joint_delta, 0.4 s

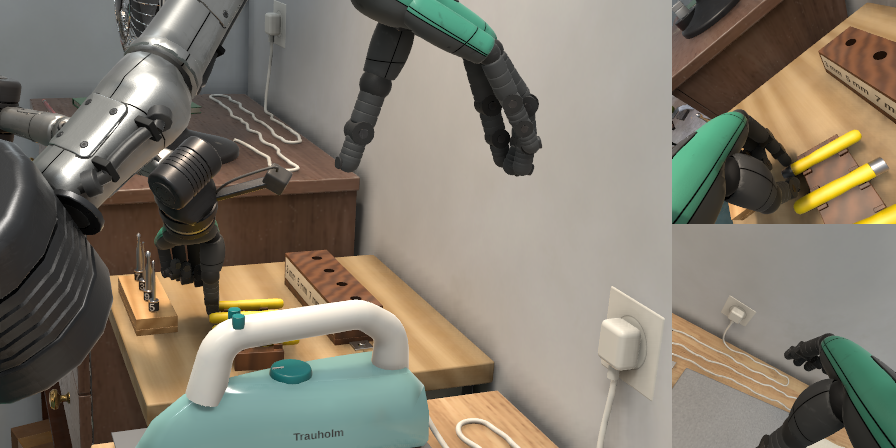R joints 107 36 -58 88 -116 100 -138, 596 -156 1141, 0 0 -100, 100 0 0, 96, tips 15 -12 123, 21 106 124, 4 106 125, -13 107 122, -28 104 102. L joints 80 61 -78 112 48 -111 137, 494 333 834, 12 -1 -99, -1 -100 1, 5, tips 15 -33 124, 16 -62 125, 6 -44 74, -10 -40 66, -21 -39 60. Torso joints 190. Base. Camera 369 -830 1311, 22 93 -30, 97 -22 4

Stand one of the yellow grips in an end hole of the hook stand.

Rt500500500 L500500500500500500500495t500496499i500503499m500500500r500500500l500500500 B500500500
